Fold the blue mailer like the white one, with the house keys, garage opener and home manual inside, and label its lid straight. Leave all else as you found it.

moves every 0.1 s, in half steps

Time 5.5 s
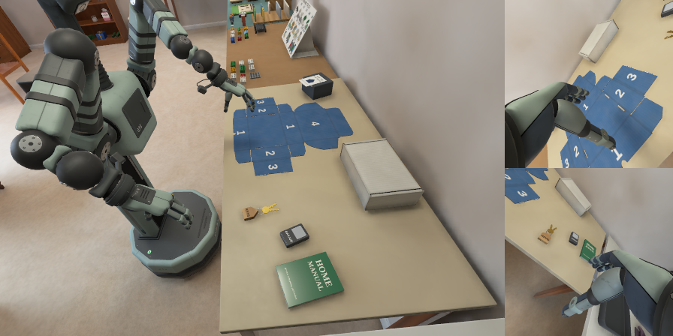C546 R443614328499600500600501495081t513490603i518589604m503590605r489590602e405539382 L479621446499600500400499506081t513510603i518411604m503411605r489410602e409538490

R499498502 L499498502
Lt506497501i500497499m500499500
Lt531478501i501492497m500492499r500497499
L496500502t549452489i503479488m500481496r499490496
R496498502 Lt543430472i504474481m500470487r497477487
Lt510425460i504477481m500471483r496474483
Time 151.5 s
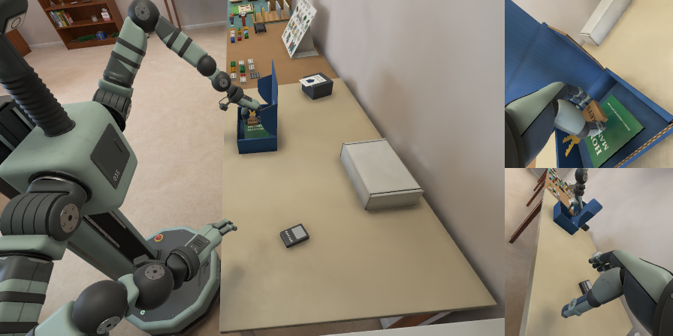C546 R468633321518594529549466580081t513489603i518589604m503589605r490590602e395607247 L489643456500600500400500496035t512486605i518440605m503439605r489440602e415543463

hold
hold
L499498502
hold
L499500502
hold
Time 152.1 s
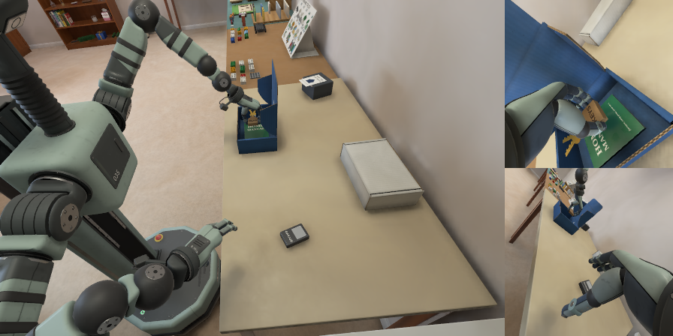C546 R468633321518594529549466580081t513489603i518589604m503589605r490590602e395607247 L489643456500600500400500496035t512486605i518440605m503439605r489440602e415544462

hold
hold
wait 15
L521528500
L541558501
L532572500
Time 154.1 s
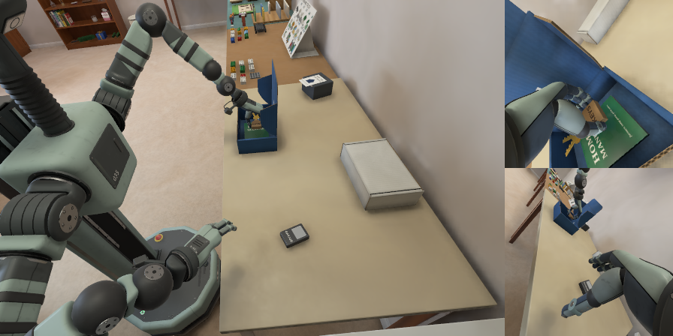C546 R468633321518594529549465580081t513489603i518589604m503589605r490590602e395607247 L494650456500600500400500496035t512486605i518440605m503439605r489441602e422549462

L511568502
L499552502
L497534501
L497516501
hold
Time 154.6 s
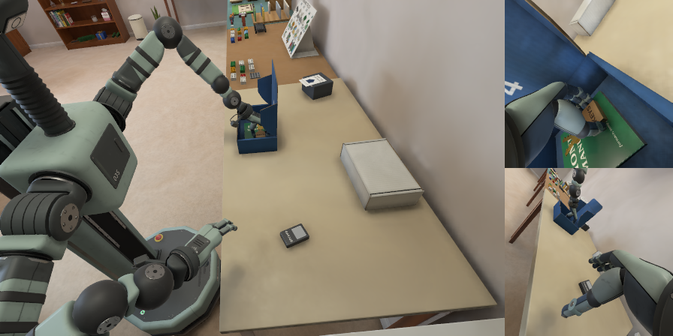C546 R468633321518594530549465580081t513489603i518589604m503589605r490590602e395607247 L495662456500600500400500496035t512486605i518440605m503439605r489440602e429557463

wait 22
Lt502473493r500502500
hold
hold
hold
hold
Li499515496r501503499
hold
hold
hold
hold
Lt501486498i499508499m500504499r500501500
Lt499500500i500501500m500501500r500501500
Lt500501500i500499500m500499500r500499500
hold
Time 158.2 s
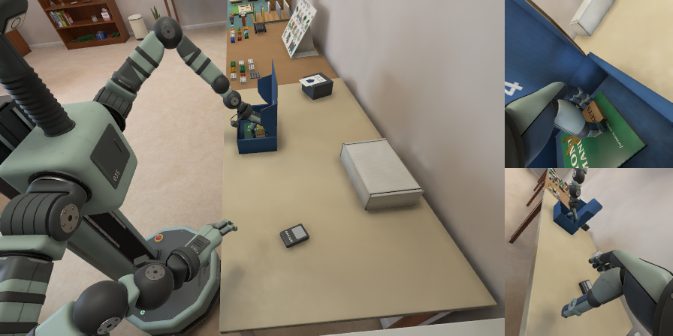C546 R468633321518594529549466580081t513489603i518589604m503589605r490590602e395607247 L496662456500600500400500496037t512488605i517438605m503438605r489440602e429557463

Lt500501500i500499500m500499500r500498500
Li500499500m500499500
Lt500505500i500495500m500495500r500494500
Lt501508500i500490500m500491500r500490500
Lt501510500i500490500m500491500r500490500
Li500494500
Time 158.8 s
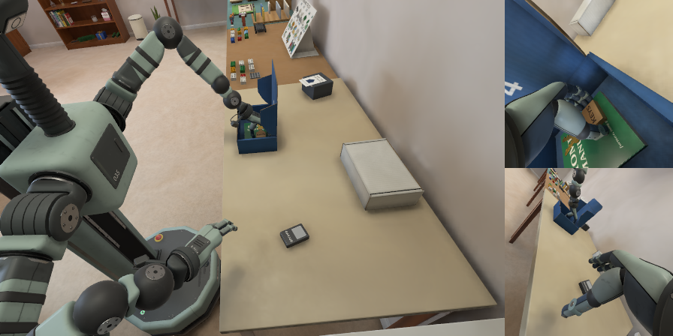C546 R468633321518594529549466580081t513489603i518589604m503589605r490590602e395607247 L496662456500600500400500496054t513495605i518428605m503429605r489429602e429557463

Lt500506499i500499500
Lm500498500
Lt500501500m500499500
Lt500492501i500503500m500501500
L495490501t500486500i500505500m500503500
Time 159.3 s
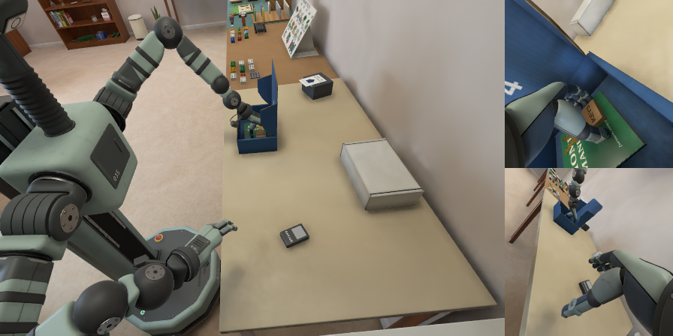C546 R468633321518594530549466580081t513489603i518589604m503589605r490590602e395607247 L495662456500600500400500496055t513496605i518429605m503428605r489427602e429557463

L490470501t501482500i500507500m500505500
L481442501t500501500i500498500m500499500
L466418499
L451422485500506500500i500495500
L438446464500514500500
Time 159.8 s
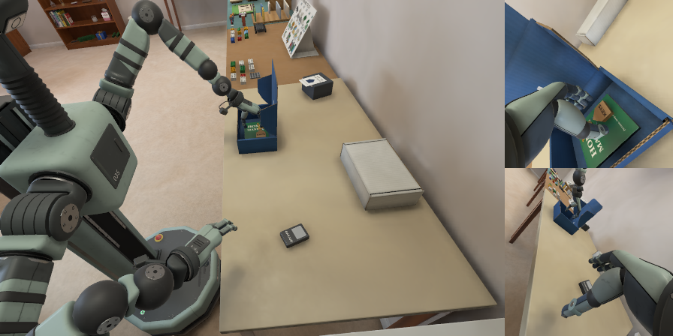C546 R468633321518594530549465580081t513489603i518589604m503589605r490590602e395607247 L487646454500600500400500499052t513493605i518428606m503428605r489427602e417545463

L432468447500522500500
L428482437500526500500
L441490426500530500500
L467494416502534501500
L505496415502534501500
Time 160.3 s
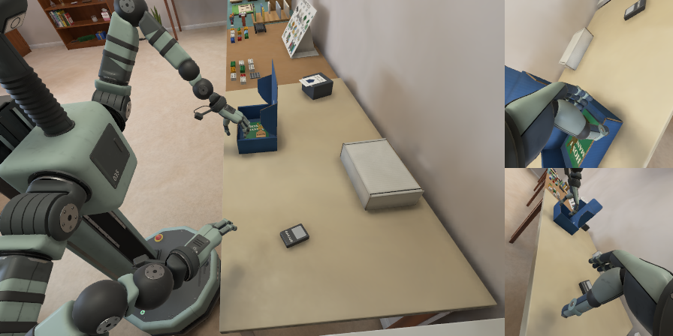C546 R468633321518594529549466580081t513489603i518589604m503589605r490590602e395607247 L474641434500600501404500527053t513493605i518428606m503428605r489427602e409538460

L541498417499530502500
L561500422499528502500
L568500426498528499500
L567498428498528499500
L566496430498526499500
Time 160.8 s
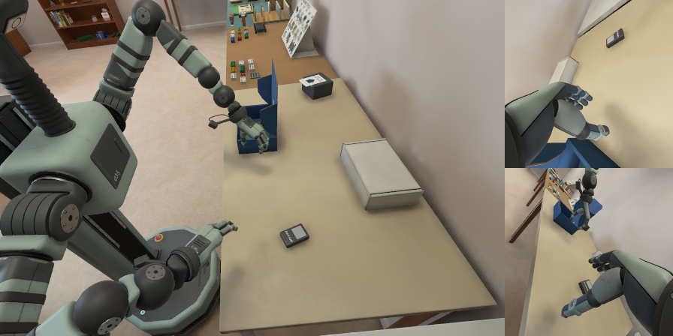C546 R468633321518594529549466580081t513489603i518589604m503589605r490590602e395607247 L491641412500600500414500552053t513494605i518428606m503428605r489427602e424542448

L566498430500526500500
L569498429500528500500
L569498429498528499500
L567498428498526499500
L569498429498526499500
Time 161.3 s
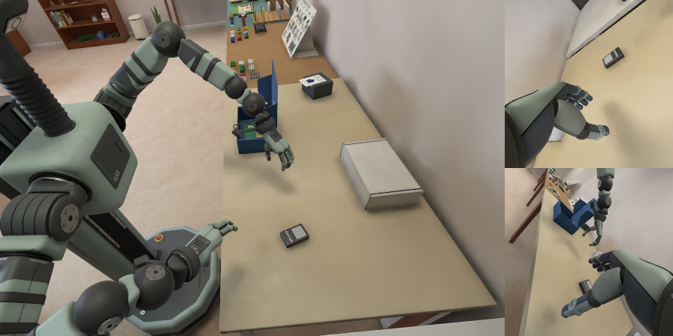C546 R468633321518594529549466580081t513489603i518589604m503589605r490590602e395607247 L511642392499600500431499572053t513494605i518428606m503428605r489427602e438553436

L569498429498526499500
L552498447499520497500
L523498476
L504496498499502497500
hold
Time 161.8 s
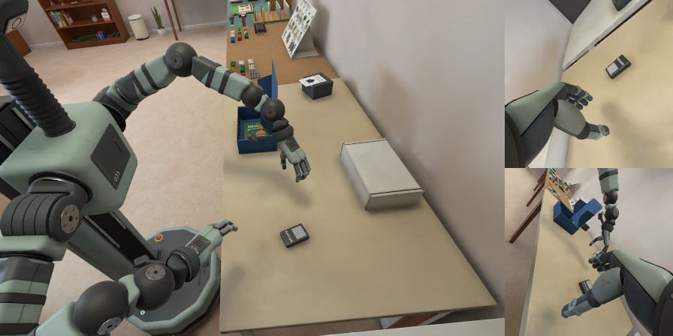C546 R468633321518594529549466580081t513489603i518589604m503589605r490590602e395607247 L520642383500600500440500580053t513494605i518428606m503428605r489427602e445565427

hold
hold
hold
hold
hold
B500500493
